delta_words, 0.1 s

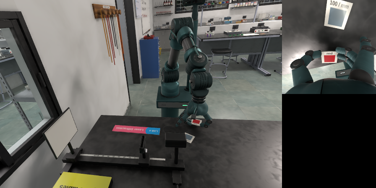R 237 516 590, 0 100 0, -89 0 46, 40, tips 0 -30 129, 35 86 141, 12 25 130, -12 30 131, -35 89 139. Camera 1437, -4 47 88, 100 9 0

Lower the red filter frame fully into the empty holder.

R left 2 up 1 near 1 tipnear 1 close 15t500502500i500500499m500501501r500496499l500499501
